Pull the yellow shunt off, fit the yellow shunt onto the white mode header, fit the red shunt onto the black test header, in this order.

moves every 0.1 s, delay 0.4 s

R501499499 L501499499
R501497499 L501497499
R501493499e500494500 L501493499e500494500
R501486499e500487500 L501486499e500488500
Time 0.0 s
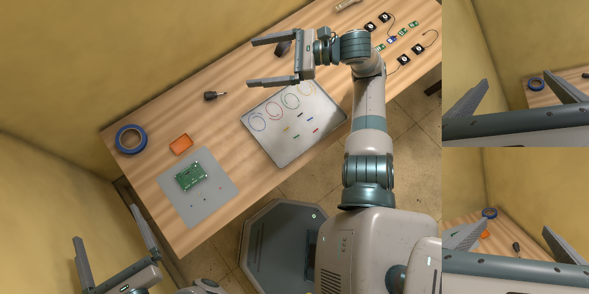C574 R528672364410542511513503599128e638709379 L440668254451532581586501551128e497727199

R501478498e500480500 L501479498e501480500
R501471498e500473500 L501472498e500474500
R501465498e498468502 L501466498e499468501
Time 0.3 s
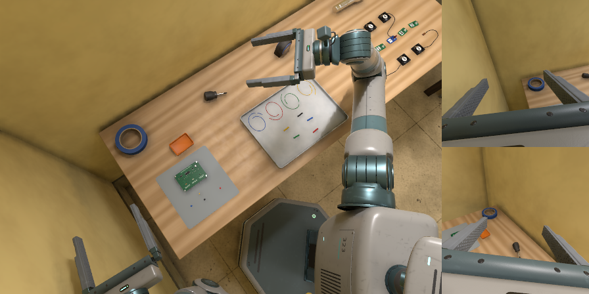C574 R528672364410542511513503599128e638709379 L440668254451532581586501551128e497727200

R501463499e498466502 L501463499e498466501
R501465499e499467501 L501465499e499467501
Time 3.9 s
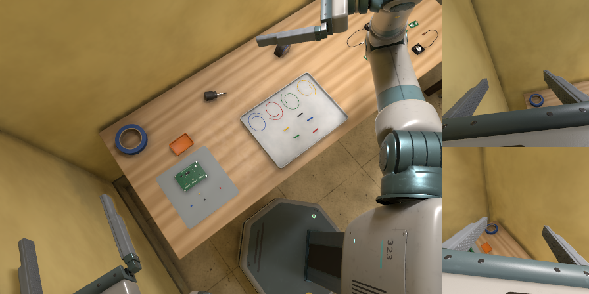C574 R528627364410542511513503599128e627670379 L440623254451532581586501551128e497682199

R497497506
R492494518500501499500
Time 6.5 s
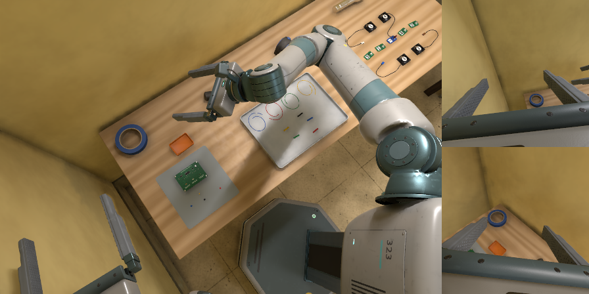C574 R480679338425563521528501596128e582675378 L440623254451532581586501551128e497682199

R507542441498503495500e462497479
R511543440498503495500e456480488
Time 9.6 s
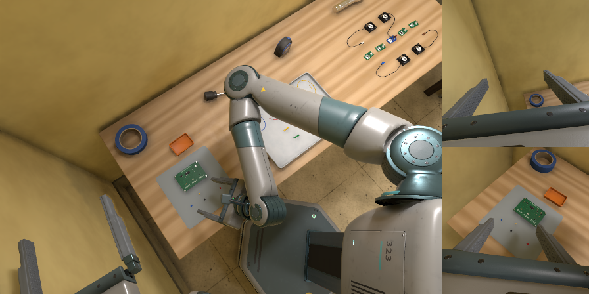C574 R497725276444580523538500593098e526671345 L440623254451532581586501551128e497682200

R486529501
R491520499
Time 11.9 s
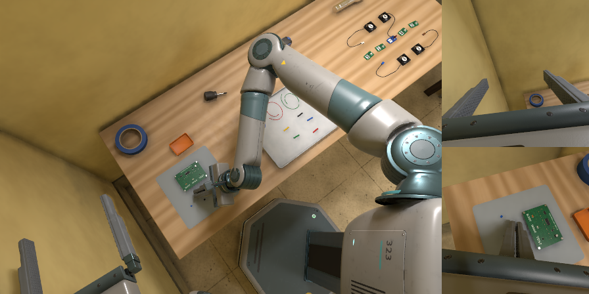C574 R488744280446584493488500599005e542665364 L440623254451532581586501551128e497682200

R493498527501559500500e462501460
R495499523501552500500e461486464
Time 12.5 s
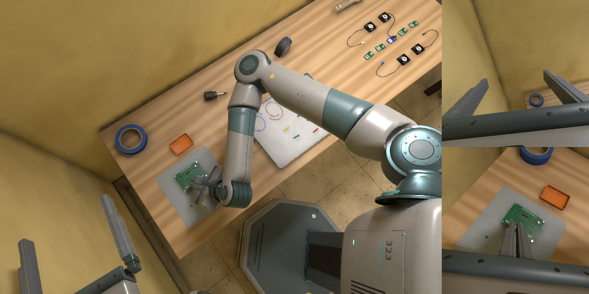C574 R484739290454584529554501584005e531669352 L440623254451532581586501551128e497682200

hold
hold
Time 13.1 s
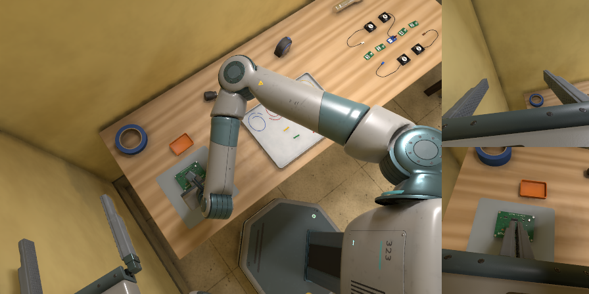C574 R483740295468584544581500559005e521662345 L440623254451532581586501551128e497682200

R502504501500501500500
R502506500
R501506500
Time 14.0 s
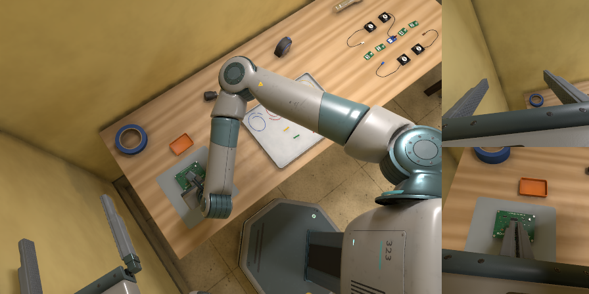C574 R483743295468584544581500558005e522663345 L440623254451532581586501551128e497682200

R501502499
R501501499500500500510
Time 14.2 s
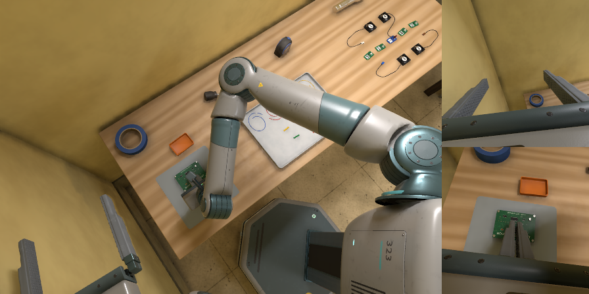C574 R483744295468584544581500558005e522664345 L440623254451532581586501551128e497682200

hold
hold
hold
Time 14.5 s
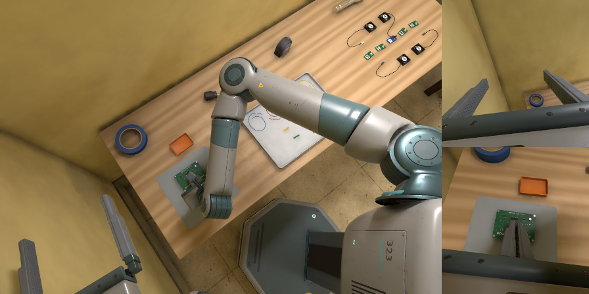C574 R483744295468584545581500558005e522664344 L440623254451532581586501551128e497682200

R501497499
R501495499
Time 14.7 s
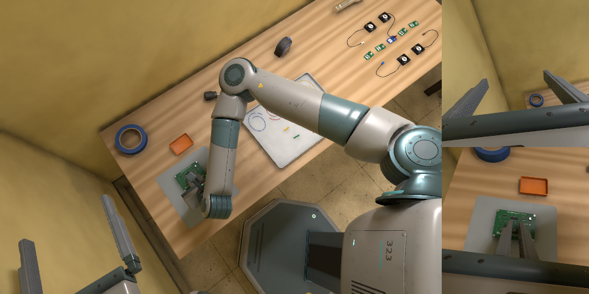C574 R483744295468584545581500558015e522664344 L440623254451532581586501551128e497682200

R502491499499500499500
R508487498495503498500
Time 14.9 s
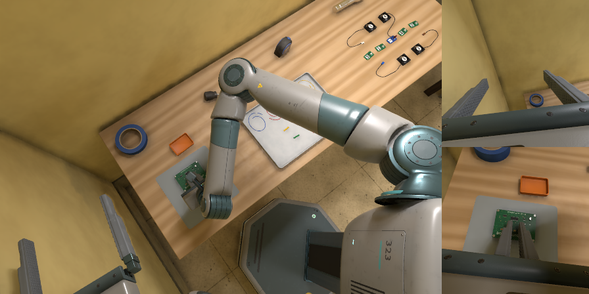C574 R483744295468584545581500558015e522664344 L440623254451532581586501551128e497682200

R516485496490507497500
R530488493481514494500e520496526
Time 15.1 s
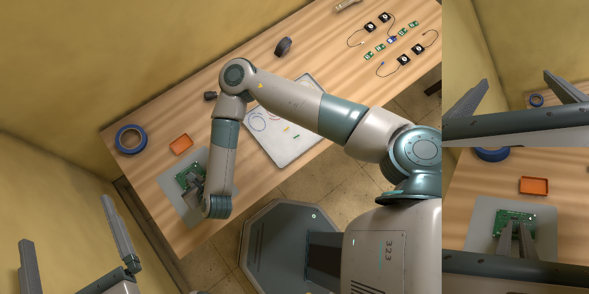C574 R483744295468584545581500558015e522664344 L440623254451532581586501551128e497682200

R542493489474520491500e530500535
R551499487469526488500e540504541
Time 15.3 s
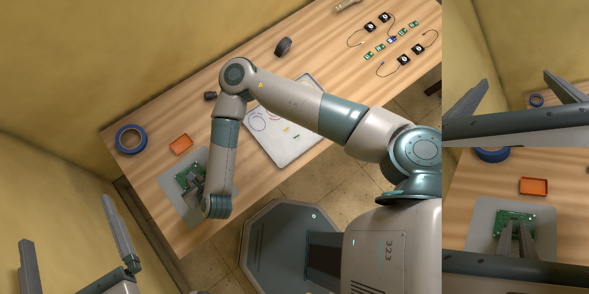C574 R483743295468584544581500558015e522664345 L440623254451532581586501551128e497682200

R554502486468528486500e545507541
R547506487472525486500e541507534
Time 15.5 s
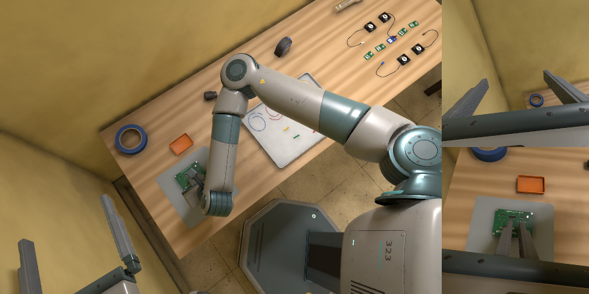C574 R486741295472587540584502555015e523663347 L440623254451532581586501551128e497682200

R537509489479520488500e534509525
R524511492487513492500e522508515
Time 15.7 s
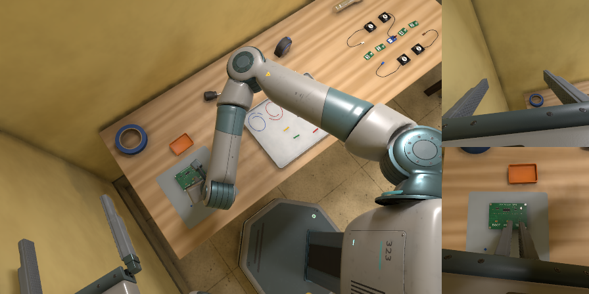C574 R492740293480593530589506544015e527662351 L440623254451532581586501551128e497682200

R513510495493507495500
hold
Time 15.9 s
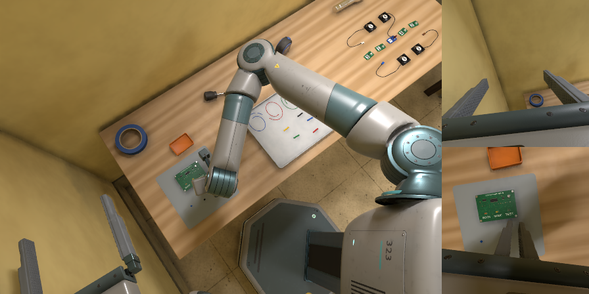C574 R501741291490598515595505529015e534664358 L440623254451532581586501551128e497682200

hold
hold
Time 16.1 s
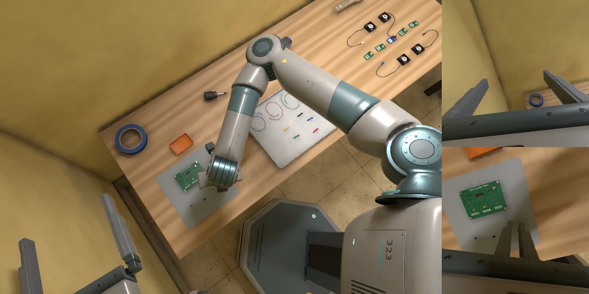C574 R506742289497600504598502518015e540665363 L440623254451532581586501551128e497682200

hold
R501502499500501500500
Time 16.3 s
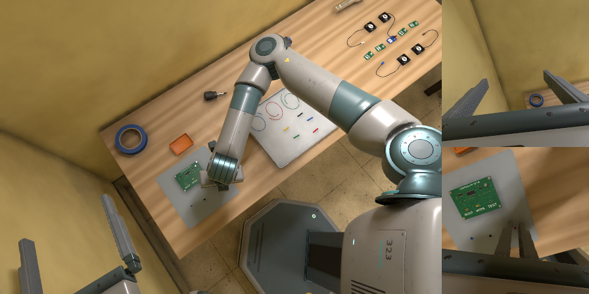C574 R508744288500600501599500515015e543666364 L440623254451532581586501551128e497682200

R501504499
R501507499
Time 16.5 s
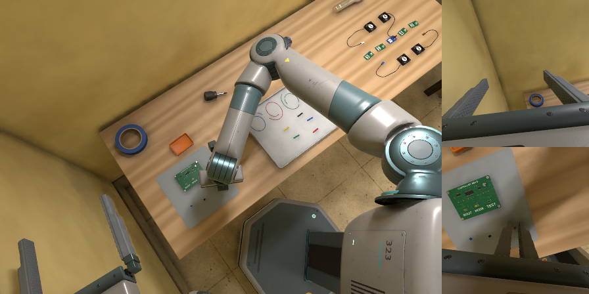C574 R508744288500600500599500514015e543666364 L440623254451532581586501551128e497682200

R501509499500501500500
R501509499
R501507499
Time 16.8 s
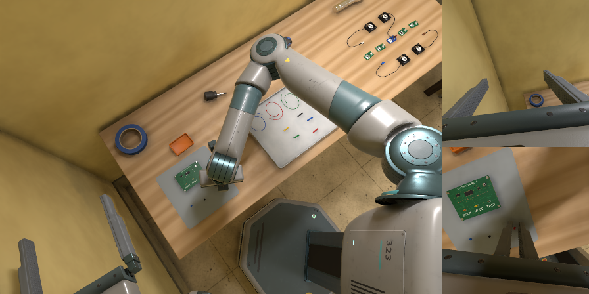C574 R508744288500600500599500514015e543666364 L440623254451532581586501551128e497682200

R501504499
hold
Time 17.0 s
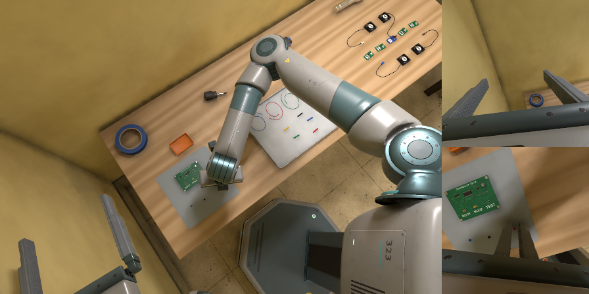C574 R508746288500600500599500513015e544667364 L440623254451532581586501551128e497682200

hold
R501500499500500500493
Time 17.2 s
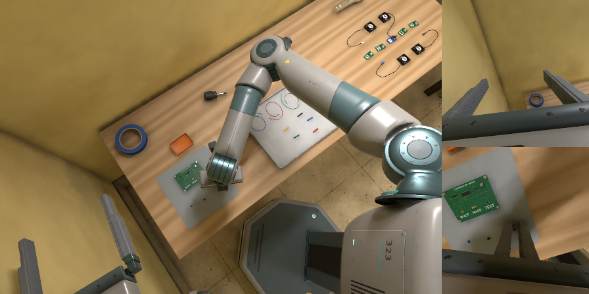C574 R508747288500600500599500513015e544668364 L440623254451532581586501551128e497682200

hold
hold
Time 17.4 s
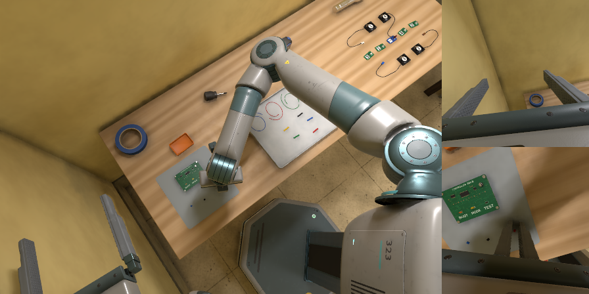C574 R508748288500600500599500513015e544669364 L440623254451532581586501551128e497682200

hold
R501500499500500500495
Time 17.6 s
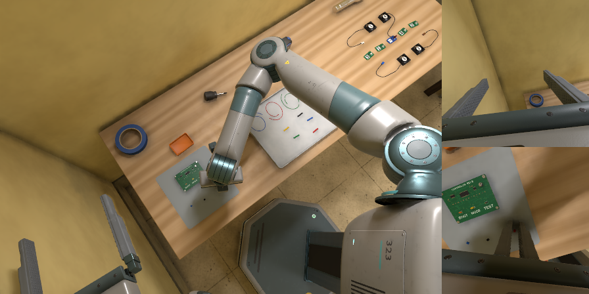C574 R508748288500600500599500513015e544669364 L440623254451532581586501551128e497682200

hold
hold
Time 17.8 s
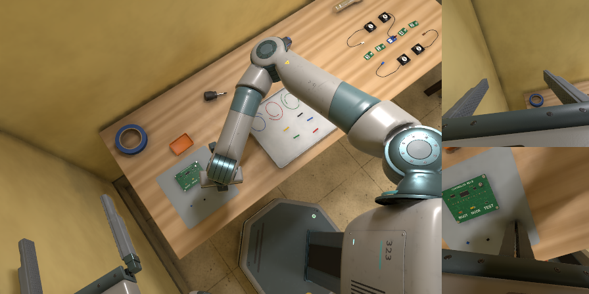C574 R508748288500600500599500513005e544669364 L440623254451532581586501551128e497682200

hold
R501497499501500501500
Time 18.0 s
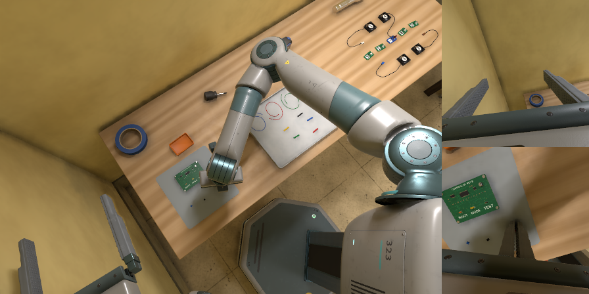C574 R508748288500600500599500513005e544669364 L440623254451532581586501551128e497682200

R499494499502499501500
R494490497506497504500
R487487496510494508500
R479488493518490512500
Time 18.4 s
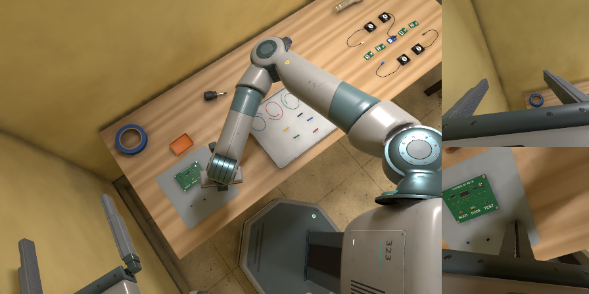C574 R508748288500600500599500513005e544669364 L440623254451532581586501551128e497682200

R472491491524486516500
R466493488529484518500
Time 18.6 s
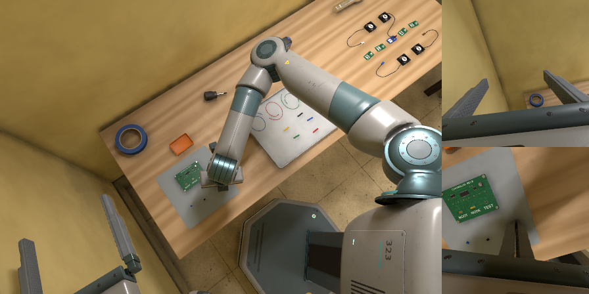C574 R508748288500600500599500513005e544669364 L440623254451532581586501551128e497682200

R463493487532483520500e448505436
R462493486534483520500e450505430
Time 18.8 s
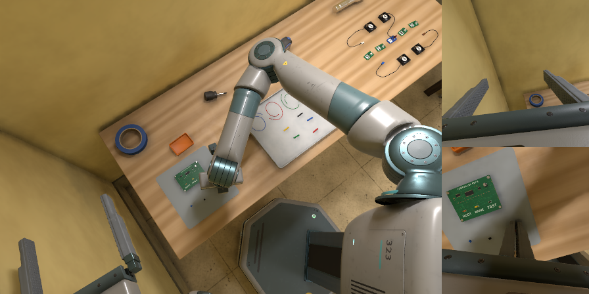C574 R507746288497600505599502516005e541668362 L440623254451532581586501551128e497682200

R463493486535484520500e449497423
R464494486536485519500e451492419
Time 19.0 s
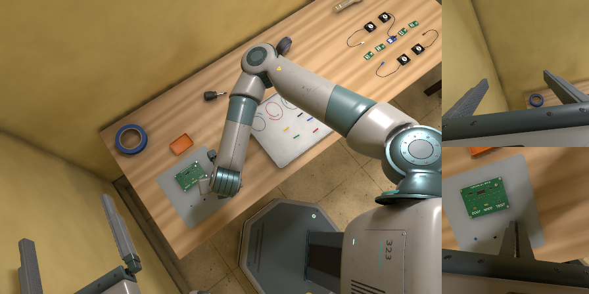C574 R504745287491599512598506520005e535669357 L440623254451532581586501551128e497682200

R464494485536485518500e450479408
R464495486536486517500e453470397
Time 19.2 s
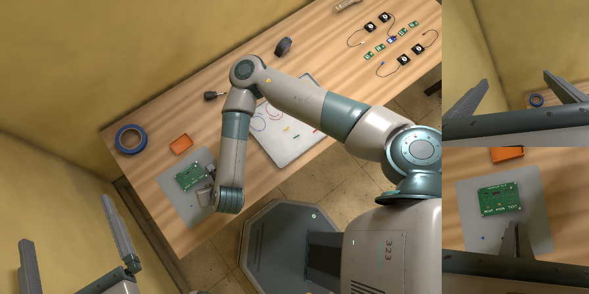C574 R497745285478593530594512533005e527670348 L440623254451532581586501551128e497682200

R464495486536488517500e460467389
R468497489532491515500e474477396
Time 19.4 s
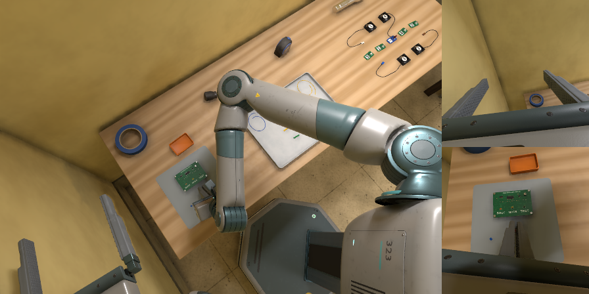C574 R491744284465583544589514544005e519670336 L440623254451532581586501551128e497682200

R473499491527493513500e487489413
R482502494518496508500e497500442
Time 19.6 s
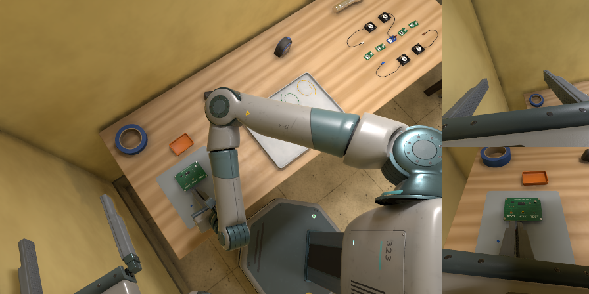C574 R485744282454569556583512554005e511668323 L440623254451532581586501551128e497682200

R490505496510497505500
R496506498
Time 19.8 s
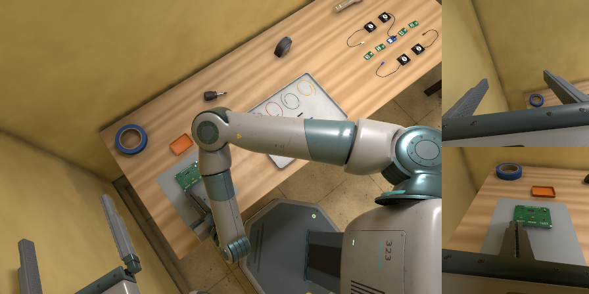C574 R480743279444552564578508562005e503663306 L440623254451532581586501551128e497682200

R499505499
hold
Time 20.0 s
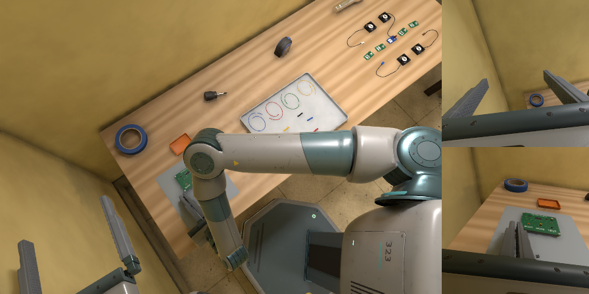C574 R475743278438537569575503566005e500661291 L440623254451532581586501551128e497682200

hold
hold
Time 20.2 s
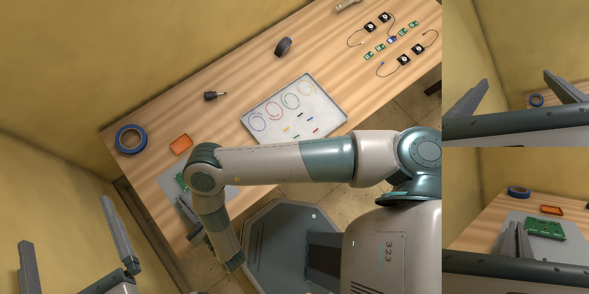C574 R472744277435529571574500568005e500661284 L440623254451532581586501551128e497682200

R501500500500500500510
hold
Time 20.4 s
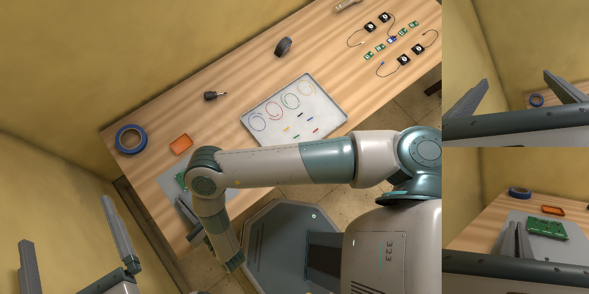C574 R472745277434528570573500568005e500662282 L440623254451532581586501551128e497682200

R501500500
hold
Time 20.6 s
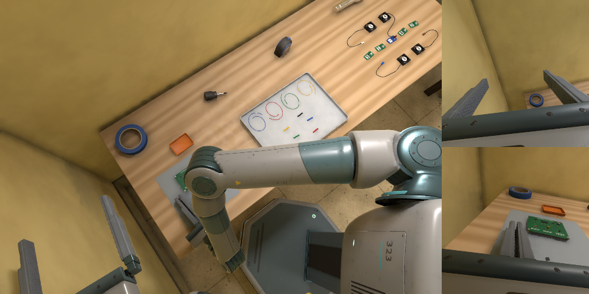C574 R472745277434528570573500568005e500662282 L440623254451532581586501551128e497682200

hold
R501499500498500497500
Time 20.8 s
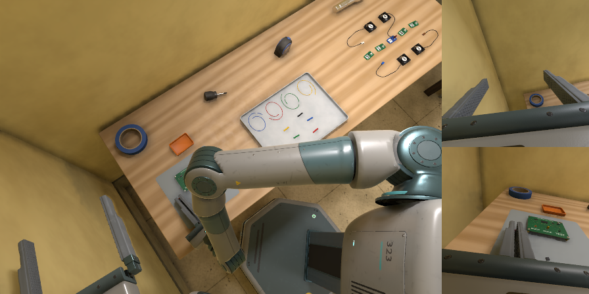C574 R472745277434528570573500568015e500662282 L440623254451532581586501551128e497682200

R501499500494500494500
R500498501489500489500
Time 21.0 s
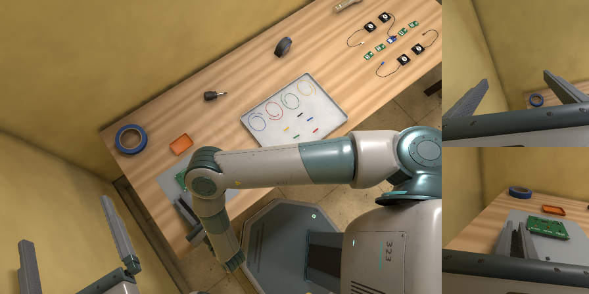C574 R472745277434528570573500568015e501662282 L440623254451532581586501551128e497682200

R500497501484500485500
R500497501480500481500
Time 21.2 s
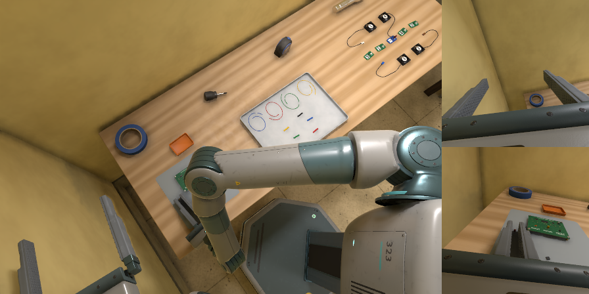C574 R472745277434528570573500568015e501663282 L440623254451532581586501551128e497682200

R500498501478500479500e500469562
R499499501477500479500e505474567
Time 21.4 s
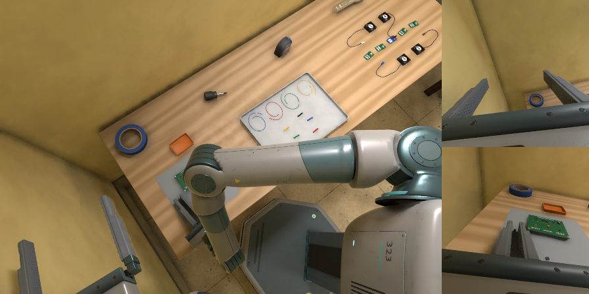C574 R472745277436532569573500568015e500661283 L440623254451532581586501551128e497682200

R499499501477500479500e512485571
R498500500479500481500e515491565
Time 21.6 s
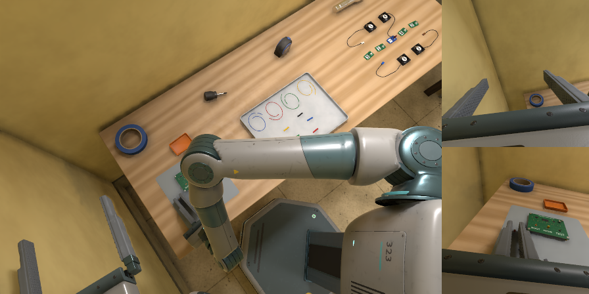C574 R472745277439544566573500568015e499657288 L440623254451532581586501551128e497682200

R499501500482500484500
R499502500488500489500
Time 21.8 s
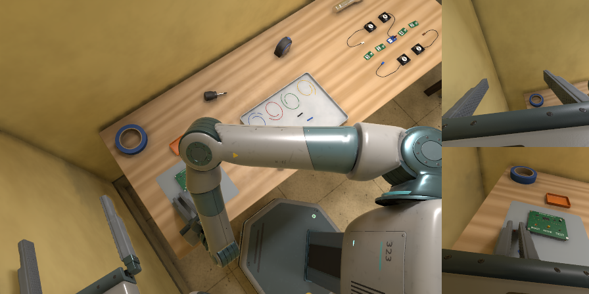C574 R472745277445558560573499568015e499651297 L440623254451532581586501551128e497682200

R500502500493500494500
hold
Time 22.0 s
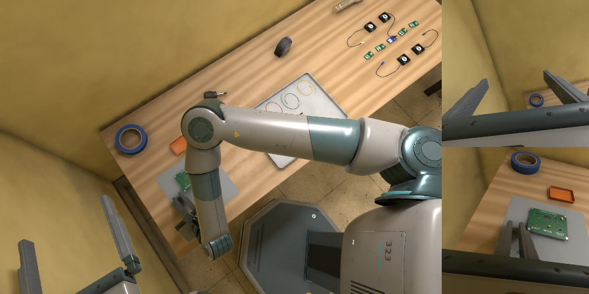C574 R471745277452571552573499568015e500648308 L440623254451532581586501551128e497682200

R501501500
hold
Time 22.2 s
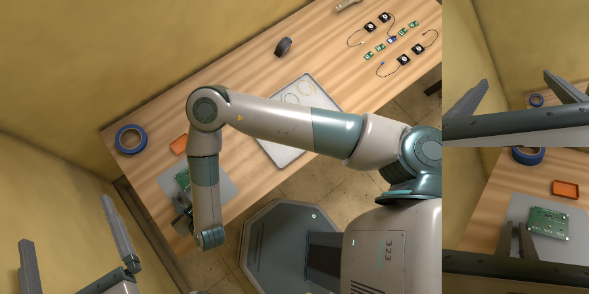C574 R471746278459579545573500568015e503647317 L440623254451532581586501551128e497682200

hold
hold
